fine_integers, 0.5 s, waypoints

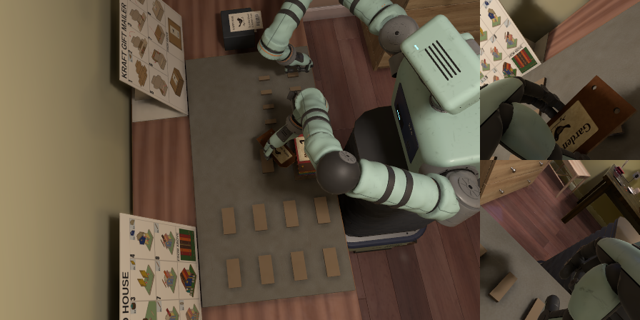R 350 -297 87, 6 0 -100, -100 0 -6, 14, tips 14 21 90, 14 58 92, 6 37 62. L 453 -34 96, 2 1 -100, -86 -52 -2, 56, tips 13 -5 104, 18 -73 105, 3 -74 105. Base. Camera 561 431 1248, 1 -36 -93, -99 11 -5
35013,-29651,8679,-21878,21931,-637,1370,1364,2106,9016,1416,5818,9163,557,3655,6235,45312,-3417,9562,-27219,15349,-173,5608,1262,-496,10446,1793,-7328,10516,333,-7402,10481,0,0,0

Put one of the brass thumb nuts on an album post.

35097,-28516,8071,-21880,21930,-635,1405,1372,2066,9019,1415,5829,9192,559,3618,6164,42835,-3190,9561,-30923,4418,-68,4134,1290,-1371,10418,1769,-6805,10504,333,-7137,10449,7,12,2
